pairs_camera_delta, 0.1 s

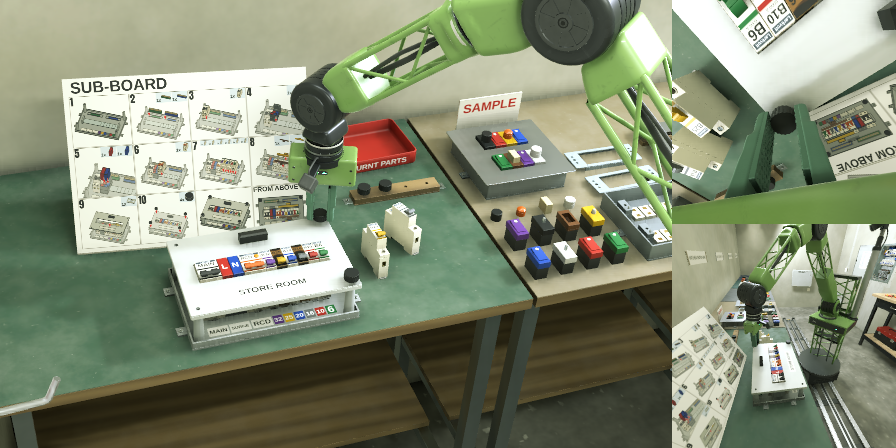R -28 -10 1782, -5 79 61, -100 -7 0, 23. Base. Camera 1165, 5 -79 -61

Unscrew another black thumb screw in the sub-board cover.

position x=+0 y=+0 z=+0 rotation rx=+1.0 ry=-15.4 rz=-11.9 grip=-13 | base forward=+0 left=+0 turn_left=+0.0
